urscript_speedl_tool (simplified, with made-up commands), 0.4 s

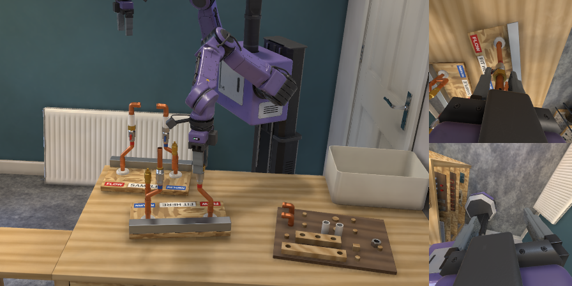R -356 456 2159, 0 100 0, -46 0 89, 94. L -12 673 1344, 1 100 1, -25 1 -97, 38. Base. Camera 878, 2 41 91, 100 -4 0

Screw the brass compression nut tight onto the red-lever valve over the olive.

right: speedl(in_tool([0.000, 0.000, 0.000, 0.00, 0.00, 0.00]), a=5)
right: rq_move(0)
left: speedl(in_tool([0.000, 0.000, -0.002, 0.00, 0.00, -0.57]), a=5)
left: rq_move(151)
set_base([0.000, 0.000, 0.000])
